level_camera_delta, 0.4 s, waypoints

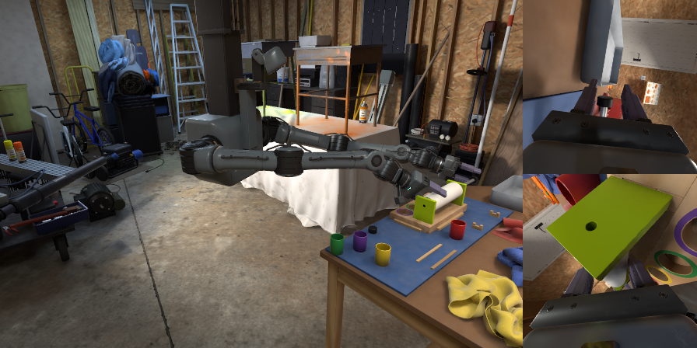R 598 516 1076, 86 50 -11, -38 76 52, 59. L 846 517 1262, 86 24 -46, 15 -97 -21, 44. Base. Camera 613, -1 35 94, 100 4 0

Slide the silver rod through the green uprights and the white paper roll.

R500499499499500500490 L513500510500500500500 B500500500
